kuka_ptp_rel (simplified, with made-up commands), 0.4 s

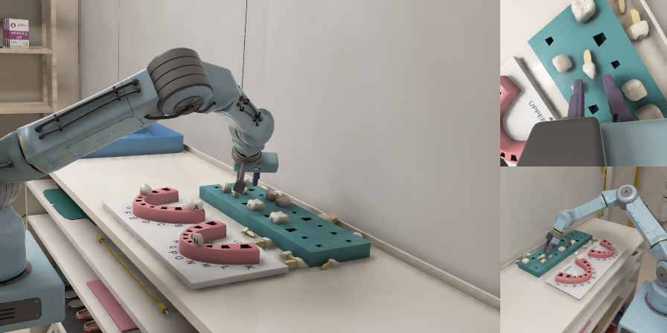R joints 35 58 62 92 -39 42 -56, 662 97 76, 22 53 -82, 92 -39 0, 27. Torso joints 494. Base. Camera -87 -1200 471, 50 84 -23, 87 -50 6

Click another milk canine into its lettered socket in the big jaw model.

PTP_REL {A1 -2.40, A2 0.87, A3 -2.43, A4 0.13, A5 -0.07, A6 -3.89, A7 3.53}
